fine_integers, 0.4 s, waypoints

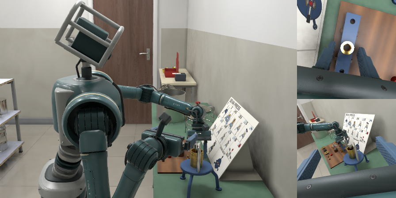R 301 -278 324, 60 79 -7, 80 -61 -3, 110. L 527 141 33, -6 -37 -93, -99 16 0, 44. Base. Camera 88 -1098 655, 15 96 -26, 99 -15 0
30083,-27849,32401,-17408,-8306,-15979,11000,52695,14088,3332,18335,-21523,3537,4430,0,0,0

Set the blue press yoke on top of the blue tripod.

30092,-27855,32395,-17408,-8305,-15979,11000,52617,13583,2060,18335,-21536,3561,4430,-2,-13,-2
